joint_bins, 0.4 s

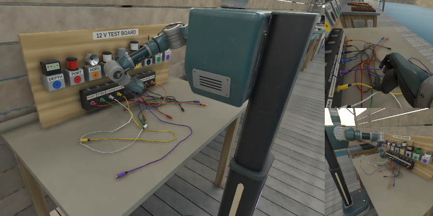R joints 82 16 -112 81 -110 108 25, 547 -133 119, 41 -29 -86, -59 -81 -1, 14, tips 17 26 107, 17 68 108, 6 43 74, -10 41 66, -21 39 59. Torso joints 756. Base. Camera -169 574 557, 53 -71 -46, -78 -62 5

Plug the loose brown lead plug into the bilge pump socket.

139 117 114 100 200 126 180 38 128 128 128 128 128 128 128 128 128 128 128 128 128 128 128 127 128 128 128
